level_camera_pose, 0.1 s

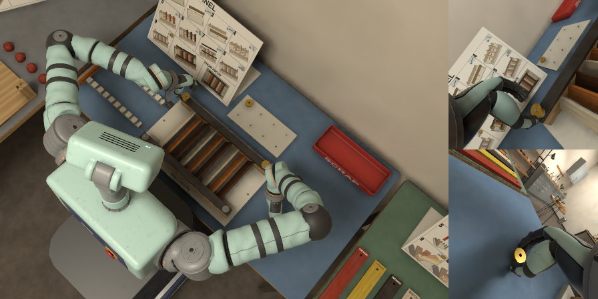R 242 1473 258, 0 100 0, -4 0 -100, 31, tips 13 18 104, 20 61 105, 5 62 105. L -62 1361 663, 0 100 0, -82 0 -57, 38, tips 13 -14 104, 20 -65 105, 5 -65 105. Base. Camera 2305, 5 95 32, 100 -5 0
R560868315500600500496500400031t500500500i500500500m500500500 L484840416500600500418500443038t500500500i500500500m500500500 B500500500

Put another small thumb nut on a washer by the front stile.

R560868315500600500496500400023t500504500i500495500m500497500 Li500500499
